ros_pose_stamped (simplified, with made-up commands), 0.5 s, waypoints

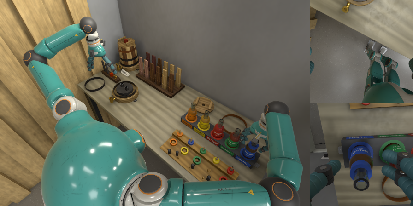R 535 -370 994, 0 1 -100, 0 100 1, 55, tips 0 -37 146, 12 36 147, -12 36 146. L 306 399 1173, 0 -1 -100, 42 -91 1, 126, tips 0 75 145, 12 -74 147, -12 -74 147. Base. Camera -46 -370 1726, 47 51 -72, 70 -72 -5
right_pose: {position: {x: 0.5351, y: -0.3704, z: 0.9944}, orientation: {x: 0.002, y: 1.000, z: 0.005, w: 0.001}}
right_gripper: {position: 0.0555}
right_thumb: {thumb_x: 0.0000, thumb_y: -0.0368, thumb_z: 0.1456}
right_index: {index_x: 0.0115, index_y: 0.0359, index_z: 0.1468}
right_middle: {middle_x: -0.0115, middle_y: 0.0358, middle_z: 0.1465}
left_pose: {position: {x: 0.3057, y: 0.3990, z: 1.1729}, orientation: {x: 0.977, y: 0.215, z: 0.000, w: 0.003}}
left_gripper: {position: 0.1261}
left_thumb: {thumb_x: 0.0000, thumb_y: 0.0751, thumb_z: 0.1454}
left_index: {index_x: 0.0115, index_y: -0.0740, index_z: 0.1466}
left_middle: {middle_x: -0.0115, middle_y: -0.0740, middle_z: 0.1466}
base: {forward: 0.0000, left: 0.0000, turn_left: 0.000}

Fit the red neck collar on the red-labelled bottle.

right_pose: {position: {x: 0.3886, y: -0.3586, z: 0.8766}, orientation: {x: 0.002, y: 1.000, z: 0.000, w: 0.003}}
right_gripper: {position: 0.0561}
right_thumb: {thumb_x: 0.0000, thumb_y: -0.0377, thumb_z: 0.1456}
right_index: {index_x: 0.0115, index_y: 0.0369, index_z: 0.1468}
right_middle: {middle_x: -0.0115, middle_y: 0.0364, middle_z: 0.1465}
left_pose: {position: {x: 0.3057, y: 0.3985, z: 1.1726}, orientation: {x: 0.977, y: 0.215, z: 0.000, w: 0.002}}
base: {forward: -0.0001, left: 0.0000, turn_left: 0.000}
